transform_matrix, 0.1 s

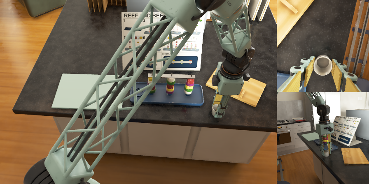R 541 -546 39, 0 0 -100, -100 -5 0, 48. Camera -220 -251 1018, 65 6 -76, 9 -100 -1
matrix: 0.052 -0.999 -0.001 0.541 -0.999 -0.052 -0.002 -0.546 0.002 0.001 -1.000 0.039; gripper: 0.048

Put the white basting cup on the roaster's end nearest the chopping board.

matrix: 0.052 -0.999 0.000 0.541 -0.999 -0.052 -0.003 -0.545 0.003 0.000 -1.000 0.045; gripper: 0.044
